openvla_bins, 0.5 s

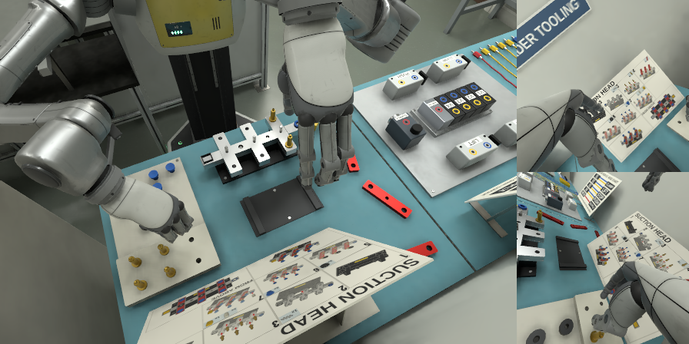R -168 100 564, 1 51 86, 94 29 -19, 18, tips 15 26 134, 16 75 135, 7 47 80, -11 44 71. L 55 -43 394, 0 51 86, -25 -83 49, 104, tips 9 10 133, 25 -112 135, 7 -113 135, -11 -113 131. Base. Camera 642, 0 -51 -86

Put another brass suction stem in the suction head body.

104 156 132 127 127 128 45 128 128 128 128 128 128 128 128 128 128 128 128 128 128 128 128 128 128 255 128 128 128 128 128 128 128 128 128 128 128 128 128 128 128
